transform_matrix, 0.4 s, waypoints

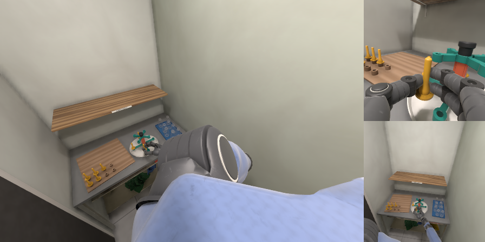R 552 -700 901, 99 -5 -14, -4 -100 2, 7, tips 0 -12 176, 15 16 178, -15 20 178. Base. Head -77 38. Camera 70 -94 1760, 18 -76 -62, -97 -23 0
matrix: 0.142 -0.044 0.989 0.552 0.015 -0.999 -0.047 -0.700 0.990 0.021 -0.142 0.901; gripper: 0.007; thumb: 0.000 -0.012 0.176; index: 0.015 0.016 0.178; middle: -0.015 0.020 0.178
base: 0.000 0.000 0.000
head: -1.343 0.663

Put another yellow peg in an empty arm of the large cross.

matrix: 0.138 -0.100 0.985 0.512 0.004 -0.995 -0.101 -0.792 0.990 0.018 -0.136 0.901; gripper: 0.000; thumb: 0.000 0.004 0.169; index: 0.015 -0.002 0.170; middle: -0.015 0.007 0.173
base: 0.000 0.000 0.001
head: -1.330 0.659
